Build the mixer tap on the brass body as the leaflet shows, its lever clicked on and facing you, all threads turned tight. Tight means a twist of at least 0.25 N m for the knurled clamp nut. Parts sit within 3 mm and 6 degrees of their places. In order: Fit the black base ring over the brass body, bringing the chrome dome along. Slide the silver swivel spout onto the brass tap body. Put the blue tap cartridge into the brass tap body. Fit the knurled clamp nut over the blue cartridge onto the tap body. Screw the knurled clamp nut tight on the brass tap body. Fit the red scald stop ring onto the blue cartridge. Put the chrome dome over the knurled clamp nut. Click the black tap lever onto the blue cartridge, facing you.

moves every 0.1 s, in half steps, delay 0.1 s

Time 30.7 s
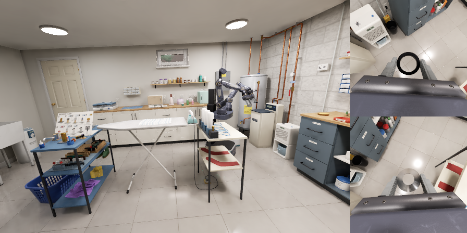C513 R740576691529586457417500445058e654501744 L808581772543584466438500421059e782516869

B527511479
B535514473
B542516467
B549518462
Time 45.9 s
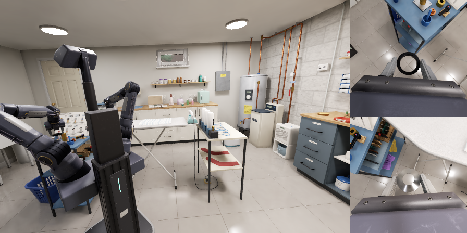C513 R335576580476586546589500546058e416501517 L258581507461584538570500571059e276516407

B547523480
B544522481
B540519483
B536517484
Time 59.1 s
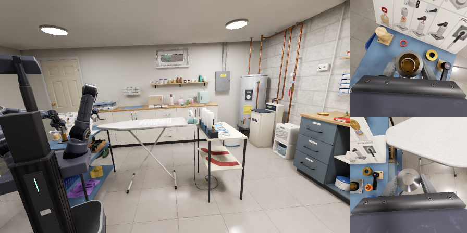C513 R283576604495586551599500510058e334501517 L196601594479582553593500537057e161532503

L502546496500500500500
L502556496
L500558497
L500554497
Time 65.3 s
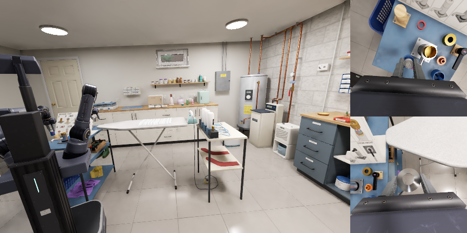C513 R283576604495586551599500510058e334501517 L184595580493597524595500530022e154535495

L552468547503598500500e506538553
L546482539503592500500e508540553
L536498529501576501500e511538547
L525516518500546500500
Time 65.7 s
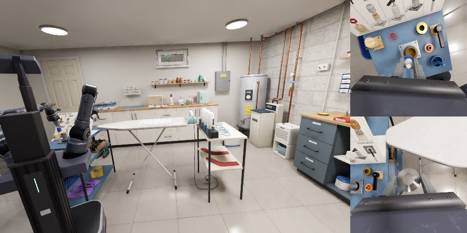C513 R283576604495586551599500510058e334501517 L195590590512597523590500455022e156545507

L514528509500518500500
L504522502
hold
hold
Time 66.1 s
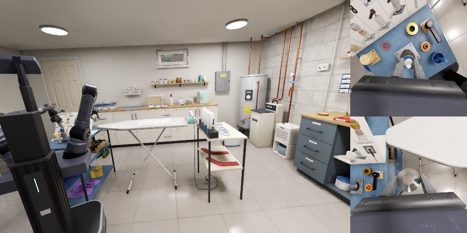C513 R283576604495586551599500510058e334501517 L197594592515597521582500443022e156548509

hold
L501506501501498501500
L501516501
L501522501
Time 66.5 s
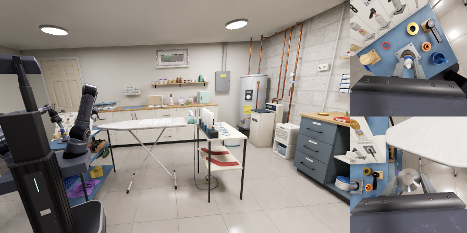C513 R283576604495586551599500510058e334501517 L198596593514597522583500444022e156548509

L500524500
L500528497
L501532499
L501526499
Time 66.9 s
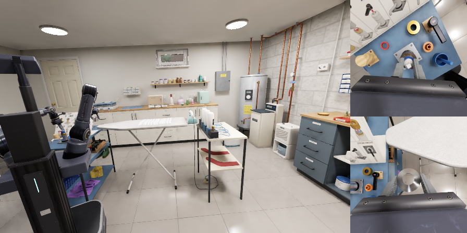C513 R283576604495586551599500510058e334501517 L198600593514597522583501444022e155550510

L501530499
L500532500
L500532500
L501526499
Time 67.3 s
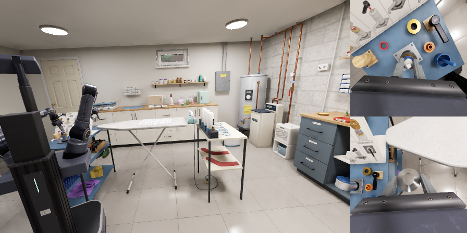C513 R283576604495586551599500510058e334501517 L197604593514596522583501444022e154551510

hold
hold
L501508499
L501500499500500500516
L501498499
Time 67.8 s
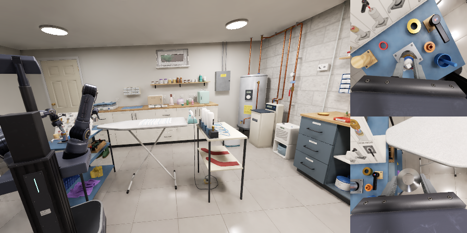C513 R283576604495586551599500510058e334501517 L197604593514596522583501444022e154552510

hold
hold
hold
hold
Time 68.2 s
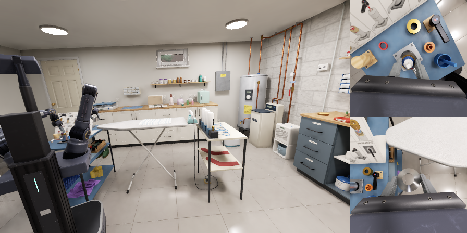C513 R283576604495586551599500510058e334501517 L198604593514596522583500444039e154552510

L501496499500498500528
L503482503497494500500
L508470509497486500500
L516476517493464498500
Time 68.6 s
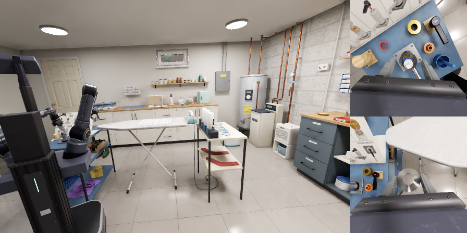C513 R283576604495586551599500510058e334501517 L198602594514597521585500447066e155551510

L522490526490442498500
L526498533487432498500
L527502535487428498500
L530504535486426497500e559506554
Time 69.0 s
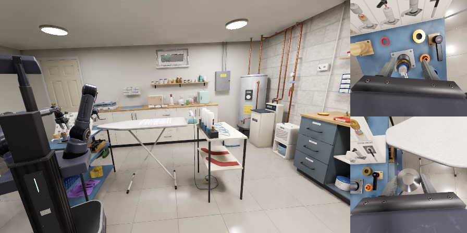C513 R283576604495586551599500510058e334501517 L204601601506598517600495492066e166547520

L530504535487428498500
L530506535487428498500
L530506532487426498500
L526510528489426497500
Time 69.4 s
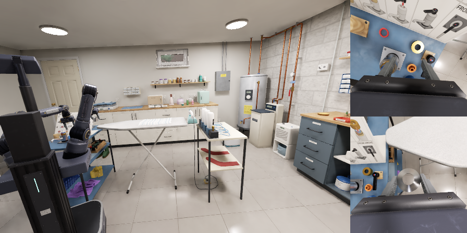C513 R283576604495586551599500510058e334501517 L210602608501600509590496544066e180549530

L525516526489428497500
L523530525490440498500
L523546525492452500500
L516564517494472500500
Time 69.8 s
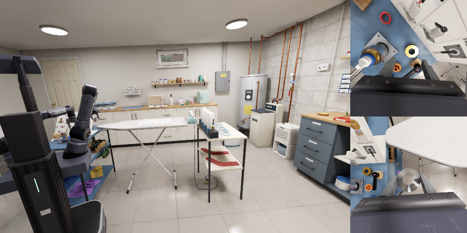C513 R283576604495586551599500510058e334501517 L214607613500600502564499577066e191553536

L508576509
L501566501
L499546499
L500522497
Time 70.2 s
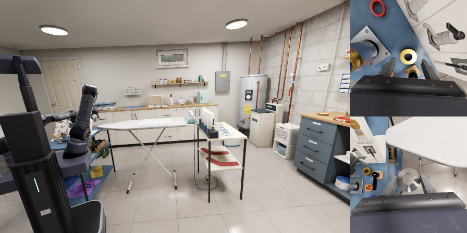C513 R283576604495586551599500510058e334501517 L216622615500600499558501582066e195562540

hold
hold
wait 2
L499518496
L499536496501502499500
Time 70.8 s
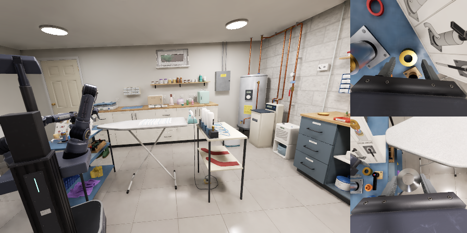C513 R283576604495586551599500510058e334501516 L216623615500600500558500581066e194562540

L497544497
L499534499501500499479
L500520497
hold
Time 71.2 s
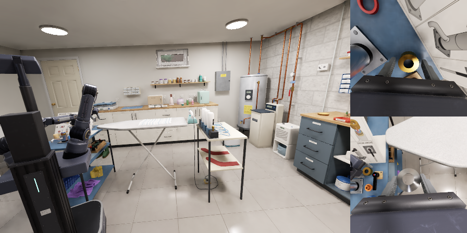C513 R283576604495586551599500510058e334501517 L216631615500600500559499581066e193566540

hold
hold
hold
L500494497
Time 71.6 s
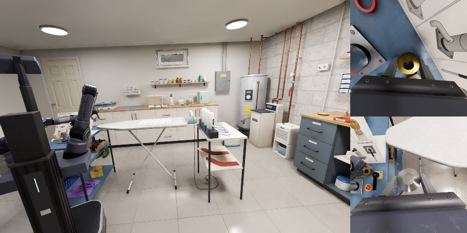C513 R283576604495586551599500510058e334501517 L216632615501600500558499581051e192566540

L500476497
L500452497
L499426496
L495408494
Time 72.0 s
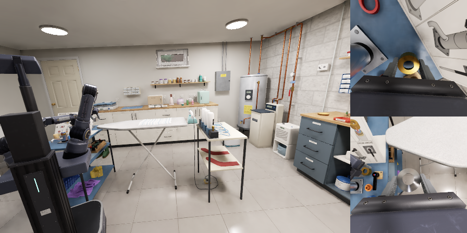C513 R283576604495586551599500510058e334501516 L216625615501600500559499581051e193562539

L489404486500498500500
L482406475500490500500
L480428473500468500500
L478448471500446500500
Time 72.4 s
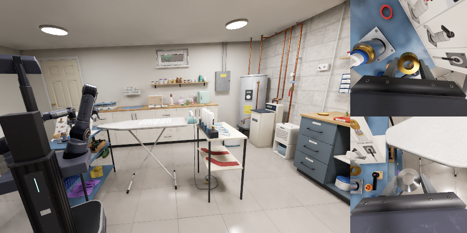C513 R283576604495586551599500510058e334501516 L214608613500600501556499583051e192554537

L478460471500436500500
L475464468499434499500
L473466465499432499500
L473468462500434500500
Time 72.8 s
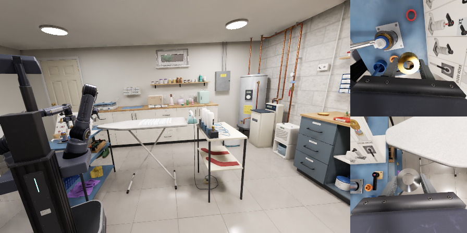C513 R283576604495586551599500510058e334501517 L209599607500600501516499599051e186547532

L470468460500432500500
L469470458499432499500
L469472461499432499500
L469474461500434500500
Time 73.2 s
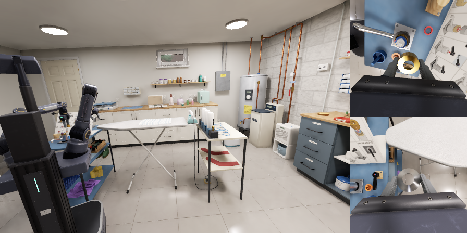C513 R283576604495586551599500510058e334501517 L203593599500600501469499595051e179540525

L476486465500440500500
L478500471500446500500
L485518481499468499500
L492528488
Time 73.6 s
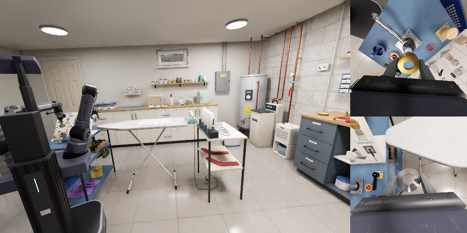C513 R283576604495586551599500510058e334501517 L198590593500600501431499572051e174535517

L497520494
hold
hold
L500498497
L500498497
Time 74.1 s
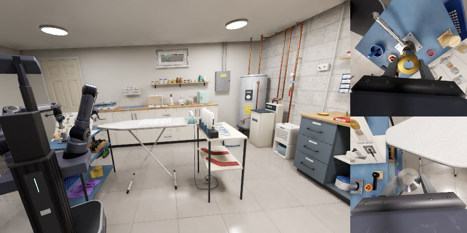C513 R283576604495586551599500510058e334501517 L196595591501600500427500569051e172536517

L500504497
L501514499
L501526499
L501532499
L499534499
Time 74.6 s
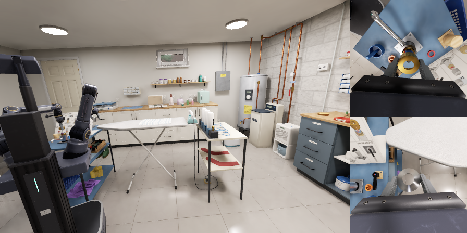C513 R283576604495586551599500510058e334501517 L197598591501600500427500569051e171537517

L499534499
L499530499e491518505
L500522497e494514505
L500518497e496512504
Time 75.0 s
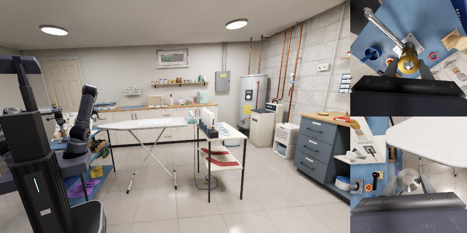C513 R283576604495586551599500510058e334501517 L196605592501600500428500569051e170539518

L500518497
L500514497
hold
hold
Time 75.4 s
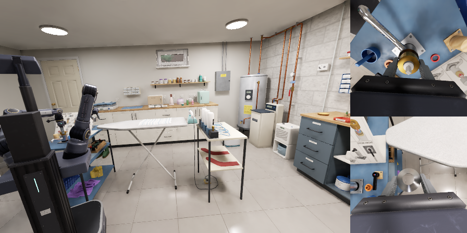C513 R283576604495586551599500510058e334501516 L197609591501600500427500569051e169541518

L499502499501548501500
L499502499501598501500
L499502499501622501500
L499502499501626501500
